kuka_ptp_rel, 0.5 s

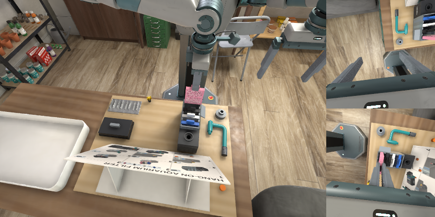R joints 114 17 -103 105 -69 79 -6, 531 -3 221, 0 0 -100, 100 -1 0, 7. L joints 107 52 -84 116 -72 103 -114, 509 273 283, 0 0 -100, 0 -100 0, 128. Torso joints 715. Base. Camera 968 -35 696, -55 -13 -82, -16 99 -5

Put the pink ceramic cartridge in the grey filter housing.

R: PTP_REL {A1 -3.25, A2 0.04, A3 -2.11, A4 1.60, A5 -4.05, A6 -2.77, A7 1.54}
R: GRIP(0.0)
